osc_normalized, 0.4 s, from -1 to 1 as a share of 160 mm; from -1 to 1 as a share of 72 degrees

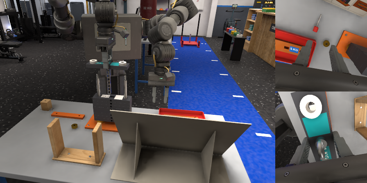R 528 -62 326, 0 0 -100, 93 -36 0, 50. L 622 152 177, 9 -4 -99, -26 -97 1, 39. Base. Camera 1349 -108 591, -88 19 -44, 21 98 1

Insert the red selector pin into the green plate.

[-0.024, 0.057, -0.037, 0.000, 0.000, 0.000, 0.28, 0.032, 0.071, -0.518, 0.005, -0.003, -0.062, 0.29, 0.000, 0.000, 0.000]
